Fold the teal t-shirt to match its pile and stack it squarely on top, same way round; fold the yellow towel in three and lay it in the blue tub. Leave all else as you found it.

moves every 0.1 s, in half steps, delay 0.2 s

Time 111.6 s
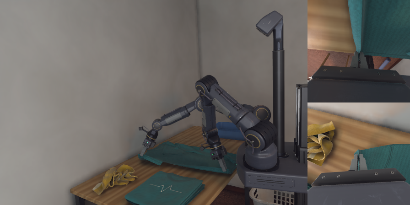C509 R470643622449586505524508597005e573562609 L591656567527593476560503580004e567532546

R524454530492510499500 L509484509498500502500
R526456532492510499500 L511484510498500500500
R528458532492510497500 L511486510496500499500
R531462535492510497500 L512486512
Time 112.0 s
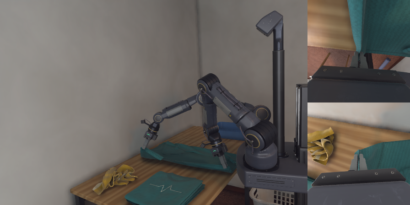C509 R474634628450587504531513594005e577553613 L592653570526593475560505580004e569530546

R531464539492510499500 L512488512
R531468537492510499500 L512490512498500502500
R533472539494510499500 L512490512
R534474541494510499500 L514490514
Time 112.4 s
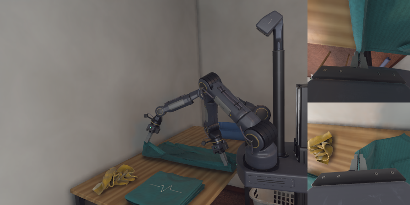C509 R480626636452588502538518591005e581547618 L595650572526593473560506580004e571529547

R534478543492508499500 L512492514498500500500
R534480541492508499500 L512494514
R536482544492510499500 L512494514498500500500
R536486542494510499500 L514494514
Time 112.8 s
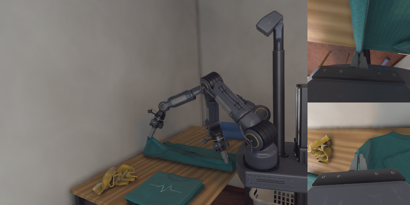C509 R487621645453588501543523587005e586542624 L597649575526592472560508580004e573529549

R536488546494508501500 L514496512498498502500
R536494544492508501500 L514498514
R536496544492510501500 L512500514498500500500
R536500544494510499500 L512500514498500500500
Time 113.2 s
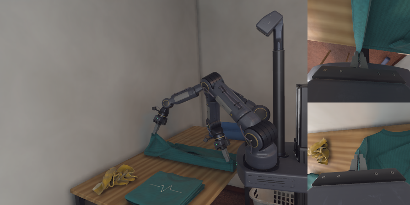C509 R494619654452588500549527583005e592539630 L599648578525592471559509580004e575530552

R536502544494508501500 L514500514498500500500
R538506544492508501500 L514502514498500502500
R538508546492510501500 L514502512
R536508544492510501500 L512502514498500500500
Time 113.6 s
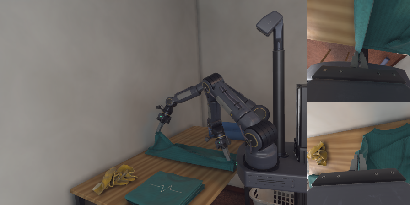C509 R501620663452588498554531578005e596537636 L602648582526592469560510580004e577531555

R534512541494510501500 L512504512498500500500
R534516541494508501500 L512506512
R533520539494508501500 L512508512498500502500
R533524539492508501500 L512508512
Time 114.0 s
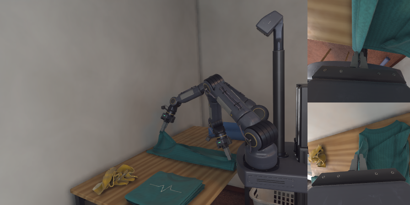C509 R508622673451587497559536572005e600538642 L604649585525591468560512579004e578533558

R531528535492510503500 L510510512498500500500
R529532535493510503500 L511510510498500500500
R528534532493510503500 L511510510
R526538532492510503500 L511512508498500502500
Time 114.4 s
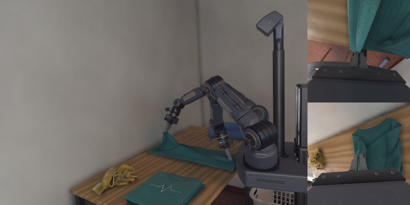C509 R515628681450586495563541566005e604541648 L607651588525591466560513579004e580536561

R524538528492508503500 L507512507
R523544526493508503500 L507516507496500499500
R519544521493510503500 L507516507
R518550517492510503500 L507516505498500502500
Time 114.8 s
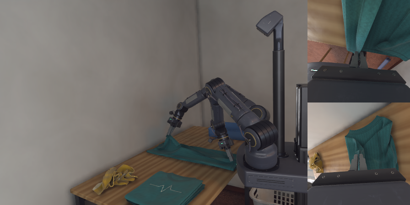C509 R520636688448585493566545560005e606546654 L608654590524590465560515579004e581539565

R514550514493510503500 L506516503498498502500
R513554510493510505500 L504518501
R509552505493510505500 L502518500498500500500
R508542503493508503500 L502514500
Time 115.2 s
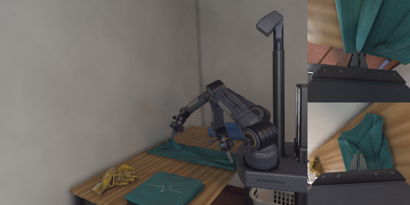C509 R523647692446584492569550552005e607553659 L610657591524590463559517579004e582543568

R504528503496506501500 L502510498498500502500
R502516498
hold
hold
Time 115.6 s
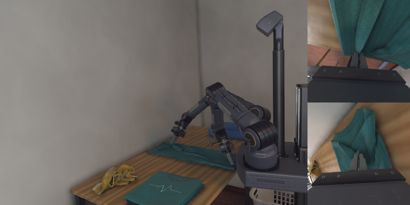C509 R524655693444582492571553546005e607558662 L610660592524589461559518579004e583545569

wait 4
R499498496
hold
R500498498
hold
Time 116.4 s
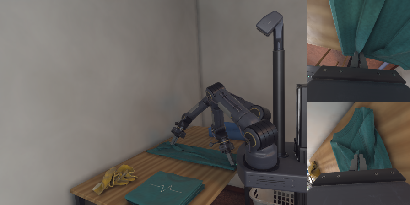C509 R524656693444582492571553546005e607558662 L610660592524589461559518579004e583545569

L502500498
hold
hold
hold
hold
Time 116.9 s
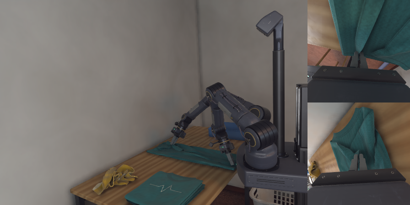C509 R524656693444582492571553546005e607558662 L610660592524589461559518579004e583545569

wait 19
R497486492502498498500
R492472485505496497500
R487456478507494495500
R484450473509492493500
R480446469509490491500
R477444466510490489500
